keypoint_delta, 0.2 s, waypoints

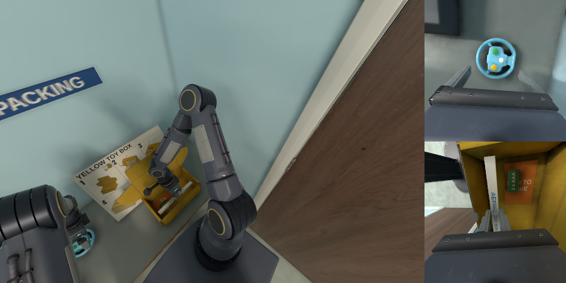R -180 743 293, 16 98 -14, -73 21 65, 17. L -560 761 125, -18 96 -21, -74 1 67, 109. Base. Camera 827, 0 75 66, 100 0 0

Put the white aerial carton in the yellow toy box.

R500533500494501505505498496 L503531502500501503499502501 B500500500
